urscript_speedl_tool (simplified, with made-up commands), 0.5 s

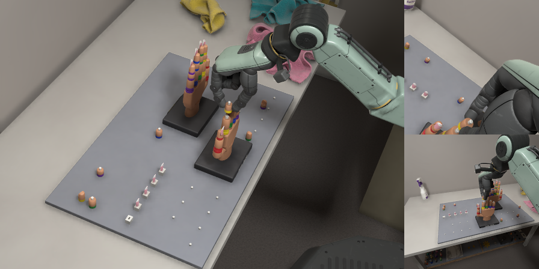R 158 943 1098, 0 100 -1, -92 1 40, 2, tips 19 42 148, 21 71 150, 8 54 76, -13 52 67. Base. Camera 1154, 7 69 72, 99 -10 0

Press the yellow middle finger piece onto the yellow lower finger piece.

speedl(in_tool([-0.002, 0.001, 0.015, -0.02, -0.01, 0.00]), a=5)
rq_move(255)
set_thumb([0.000, 0.000, 0.000])
set_index([0.000, 0.000, 0.000])
set_middle([0.000, 0.000, 0.000])
set_ring([0.000, 0.000, 0.000])
set_base([0.000, 0.000, 0.000])
